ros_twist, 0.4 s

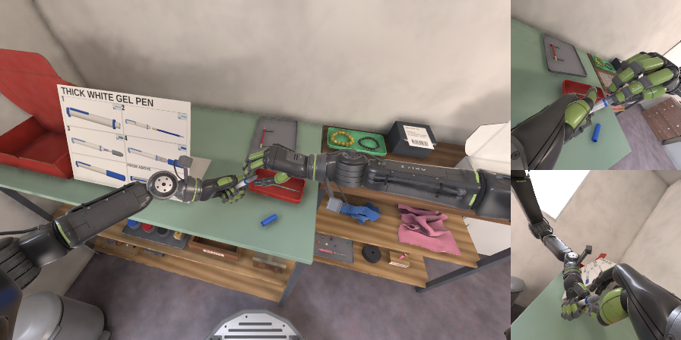R 432 5 157, 12 68 -72, 22 69 69, 19, tips 15 30 124, 24 64 126, 7 64 125, -10 40 66, -21 39 59. L 407 13 82, -46 -81 -35, -89 41 21, 0, tips 54 -100 78, 23 -46 56, 5 -44 52, -13 -42 47, -29 -42 44. Base. Head 0 49. Camera 101 0 569, 66 0 -76, 0 -100 0

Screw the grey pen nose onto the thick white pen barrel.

right_twist: {linear: {x: 0.001, y: 0.000, z: -0.001}, angular: {x: -0.23, y: -1.41, z: 1.51}}
right_gripper: {position: 0.019}
right_thumb: {thumb_x: 0.000, thumb_y: 0.000, thumb_z: 0.000}
right_index: {index_x: 0.000, index_y: 0.000, index_z: 0.000}
right_middle: {middle_x: 0.000, middle_y: 0.000, middle_z: 0.000}
right_ring: {ring_x: 0.000, ring_y: 0.000, ring_z: 0.000}
right_little: {little_x: 0.000, little_y: 0.000, little_z: 0.000}
left_twist: {linear: {x: 0.001, y: 0.000, z: 0.000}, angular: {x: 0.00, y: 0.00, z: 0.00}}
left_gripper: {position: 0.000}
left_thumb: {thumb_x: 0.000, thumb_y: 0.000, thumb_z: 0.000}
left_index: {index_x: 0.000, index_y: 0.000, index_z: 0.000}
left_middle: {middle_x: 0.000, middle_y: 0.000, middle_z: 0.000}
left_ring: {ring_x: 0.000, ring_y: 0.000, ring_z: 0.000}
left_little: {little_x: 0.000, little_y: 0.000, little_z: 0.000}
cmd_vel: {linear: {x: 0.000, y: 0.000}, angular: {z: 0.000}}
head: {pan: 0.00, tilt: 0.00}
